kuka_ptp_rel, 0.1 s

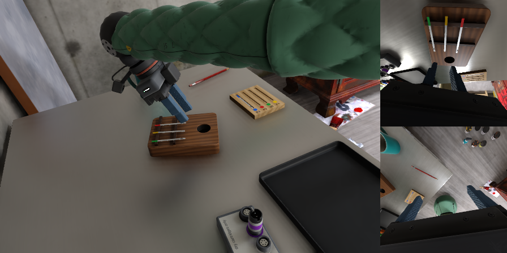R joints 109 33 -95 80 104 -97 48, 896 -164 1145, 0 0 -100, 0 -100 0, 110. L joints 101 30 -111 61 121 -105 30, 917 276 954, -48 -2 -88, 2 -100 1, 32. Torso joints 590. Camera 743 758 1314, 25 -74 -62, -97 -24 -11

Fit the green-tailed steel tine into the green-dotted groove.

L: PTP_REL {A1 -0.26, A2 -0.55, A3 -0.98, A4 -2.50, A5 1.27, A6 -0.05, A7 0.81}
